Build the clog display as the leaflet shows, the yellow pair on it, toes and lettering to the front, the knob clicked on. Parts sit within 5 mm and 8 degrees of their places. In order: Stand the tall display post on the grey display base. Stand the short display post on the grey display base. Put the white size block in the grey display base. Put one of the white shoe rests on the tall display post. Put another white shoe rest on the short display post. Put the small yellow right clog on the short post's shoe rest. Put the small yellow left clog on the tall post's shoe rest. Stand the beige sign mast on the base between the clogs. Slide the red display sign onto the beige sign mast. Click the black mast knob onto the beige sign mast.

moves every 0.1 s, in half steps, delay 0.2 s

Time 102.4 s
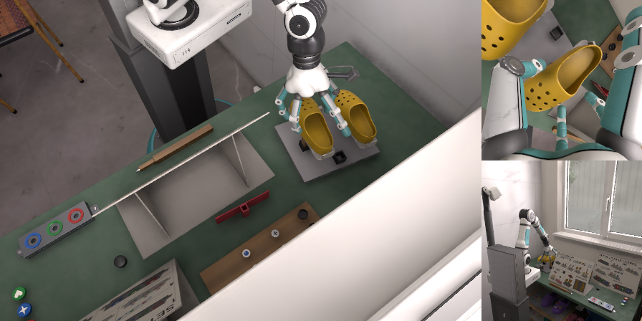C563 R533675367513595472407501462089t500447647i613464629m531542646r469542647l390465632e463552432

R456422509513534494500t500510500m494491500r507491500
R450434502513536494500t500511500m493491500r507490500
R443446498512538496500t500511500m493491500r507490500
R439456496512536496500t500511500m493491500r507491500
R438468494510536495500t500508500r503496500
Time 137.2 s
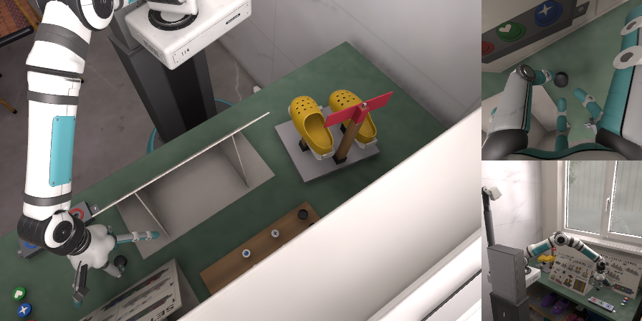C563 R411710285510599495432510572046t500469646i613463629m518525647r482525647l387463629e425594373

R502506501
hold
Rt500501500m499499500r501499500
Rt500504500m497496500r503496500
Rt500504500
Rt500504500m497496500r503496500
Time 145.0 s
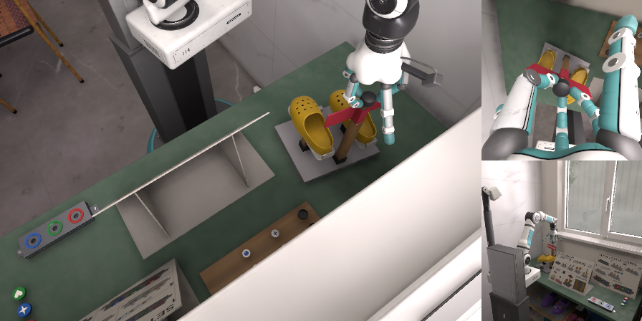C563 R558643354512599500402511514027t500477647i606466636m513517647r488517647l393465634e475560419

R497506501
R496508500
R496508500
R496506500
hold
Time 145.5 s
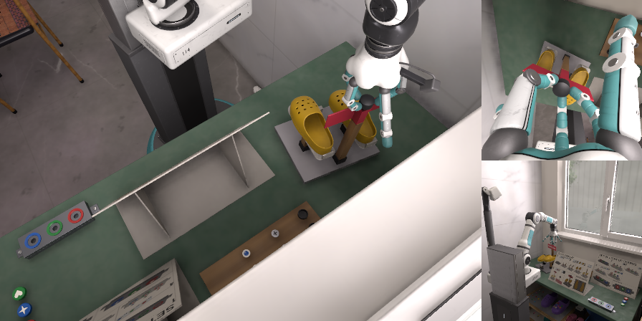C563 R558646354511599501402511514027t500477647i606466636m513517647r488517647l393465634e476561419

R498498499
hold
hold
hold
Rt500507497m496495497r503495497
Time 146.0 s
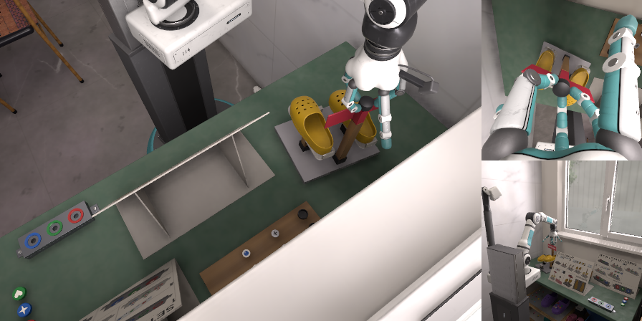C563 R558647354511599501402511514027t500477647i606466636m513517647r488517647l393465634e476561419

Rt500514493i502499498m493490494r506490494l504501503
R496502500t500520488i499500500m489485490r510485490l506502505
R497506501t500520488i498501502m489485490r510485490l506502504
R497510501i498501502r511484489l506502504
R497514501t500520488i499501501m489484489r511483489l507502504
R496516500t500521487i499500501m488483488r512482488l507502504
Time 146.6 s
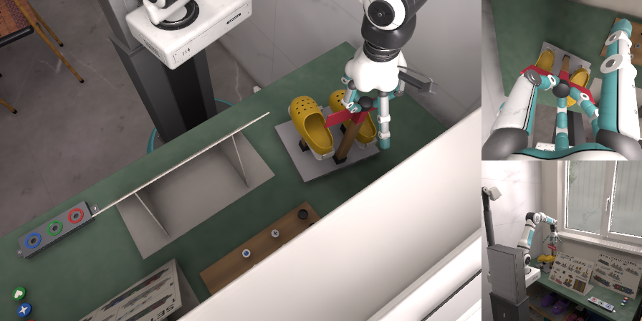C563 R558648354511599501402511514024t500480645i602467639m511516646r489516646l399467638e476561419

R496520499t500524485m487482487r513481487l507502504
R498520499t500526483i499500501m486481486r514480486l506502503
Rm485481486r514480486l505502503
R497510501
R498502499
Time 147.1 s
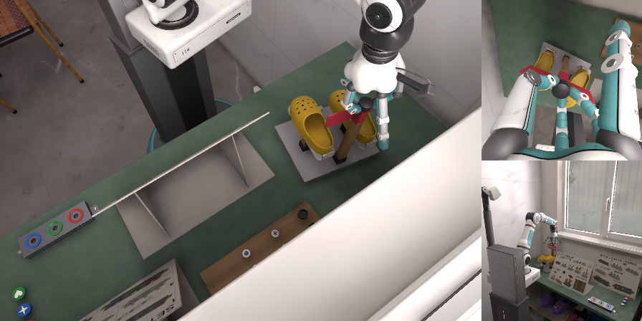C563 R558649354511599500402511514022t500479645i601467639m511514645r489515645l408470644e477561418

R498496499
R498492499
R497490501
R496488500
hold
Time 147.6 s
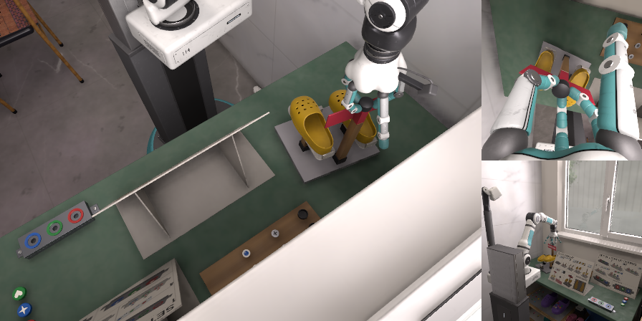C563 R558648354511599501401510514022t500479646i599468641m511515645r489515645l411471645e477561418

hold
hold
Rm486480485r515480485
R497498501
R497502501
R497506501t500520488i501500500m489485489r511484489
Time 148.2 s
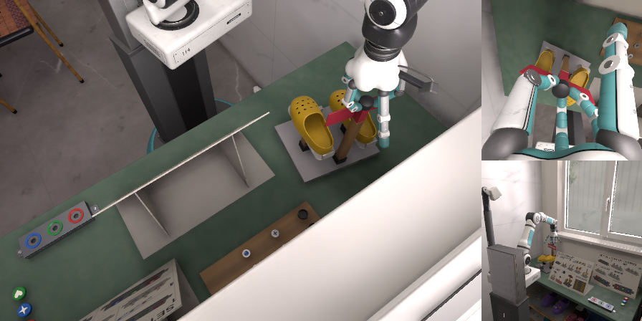C563 R558647354511599501401510514022t500479646i599468641m511515645r489515645l411471645e476561419

Rt500507497m496495497r504494497
Rt500499500m500501500r499500500
Rr500501500
Rt500500499i499500501m500501500r500501500
Ri500500501m500501500
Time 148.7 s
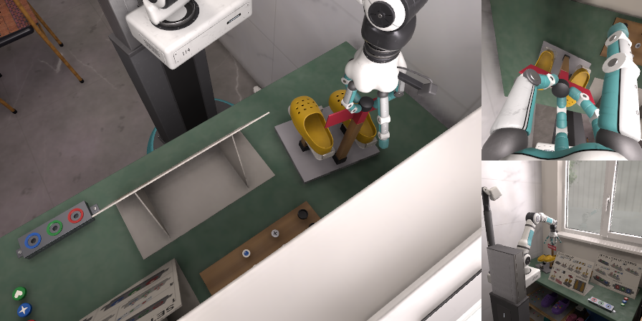C563 R558648354511599501402511514026t500477647i599468641m512515646r488516646l411471645e476561419

Rt500498499m501502499r499502499
Rt500494500i504499497m505508500r495507500l492497496
Rt500492500i506498496m506508500r494508500l487496492
Rt500496501i511496491m504506501r496505501l484495489
R496494499i509497493l485495489
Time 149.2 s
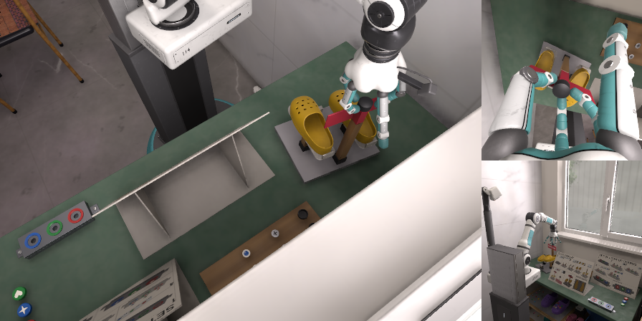C563 R558648354511599501402511514036t500472646i599468640m514520645r485520645l407470643e476561419

R496476499i506498495
R495456502i505498495l493498495
R478442518493500495500l497499497
R460436532487500489500i503499497
R442440546482502485500i503499498l498499498
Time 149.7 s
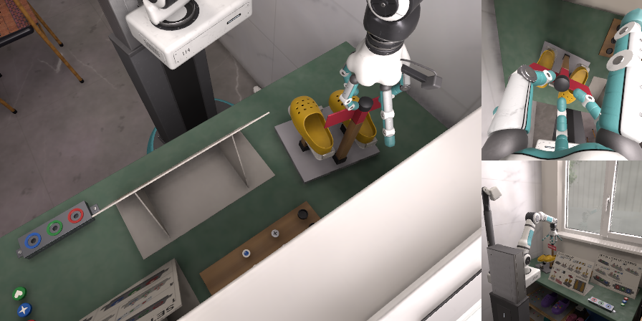C563 R557642354511599500402511514044t500470647i610464632m517524646r483524646l388464630e475560419

R433452552478502483500l498499498
R433458552478500483500i503499498l496499496
R437462547480500484500l499500498
R450470537483502487500i501500499l499500499
R464478527488502491500
